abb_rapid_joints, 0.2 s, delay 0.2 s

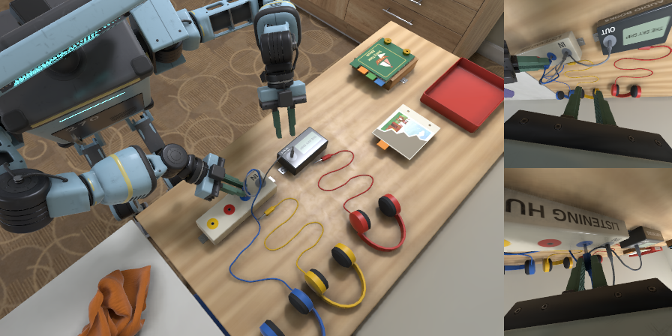R joints 134 -7 -113 95 -146 42 -89, 503 229 82, 53 63 -57, -77 64 0, 13. L joints 95 90 -44 126 90 -70 17, 477 387 196, 54 -21 -82, 36 93 0, 25. Torso joints 305. Base. Camera 874 49 902, -43 25 -86, 54 84 -3
T_ROB_R: MoveAbsJ [134.3,-7.1,-113.4,95.4,-146.1,42.2,-89.4], vmax, fine, tool0;
T_ROB_R: g_MoveTo 13.0;
T_ROB_L: MoveAbsJ [94.9,89.8,-44.0,125.6,90.5,-70.2,16.7], vmax, fine, tool0;
T_ROB_L: g_MoveTo 24.5;
Set_torso [304.6];
Set_base [0.0,0.0,0.0];

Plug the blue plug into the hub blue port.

T_ROB_R: MoveAbsJ [132.7,-7.3,-114.0,94.8,-147.7,42.2,-89.0], vmax, fine, tool0;
T_ROB_R: g_MoveTo 0.0;
T_ROB_L: MoveAbsJ [94.9,89.8,-44.0,125.5,90.5,-70.2,16.6], vmax, fine, tool0;
